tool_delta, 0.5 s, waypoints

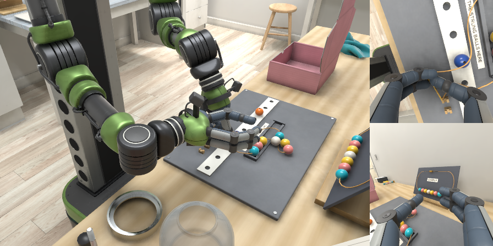R 134 373 498, 100 0 -1, -1 0 -100, 30, tips 0 -24 146, 12 23 147, -12 23 147. L 85 505 667, 8 98 17, 52 10 -85, 0, tips 0 6 128, 12 1 129, -12 -9 132. Base. Camera 523, 0 59 81, 100 0 0

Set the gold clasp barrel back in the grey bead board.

R500500500500500500499t500500500i500500500m500500500 L499500503500500500500t500491493i500504497m500512493 B500500500
